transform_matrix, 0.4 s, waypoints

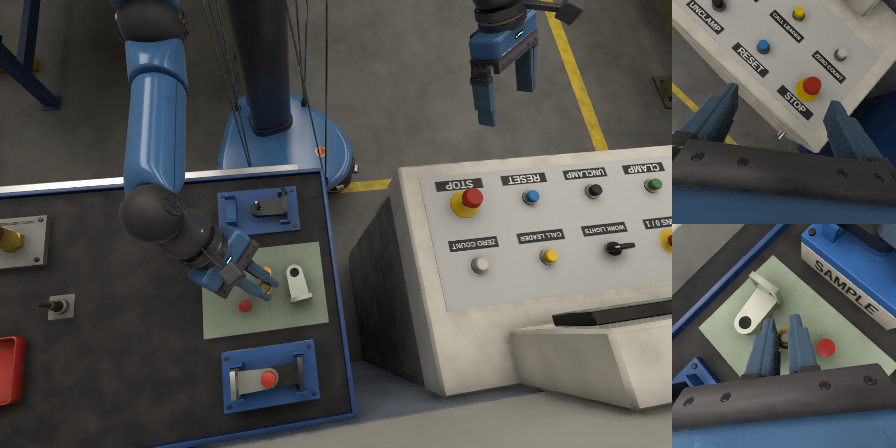R 633 -229 51, 52 42 -74, 62 -78 0, 15. L 512 244 193, 60 22 -77, 34 -94 0, 94. Base. Camera 721 -206 676, -23 20 -95, 39 92 10
right matrix: 0.582 0.623 0.523 0.633 0.464 -0.782 0.416 -0.229 0.668 0.000 -0.744 0.051; gripper: 0.015
left matrix: 0.720 0.340 0.605 0.512 0.259 -0.940 0.221 0.244 0.644 -0.002 -0.765 0.193; gripper: 0.094
base: 0.000 0.000 0.000

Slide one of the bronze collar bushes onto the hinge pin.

right matrix: 0.623 0.546 0.560 0.532 0.409 -0.838 0.361 -0.203 0.666 0.004 -0.746 0.086; gripper: 0.000
left matrix: 0.719 0.340 0.606 0.511 0.259 -0.940 0.221 0.244 0.645 -0.002 -0.765 0.193
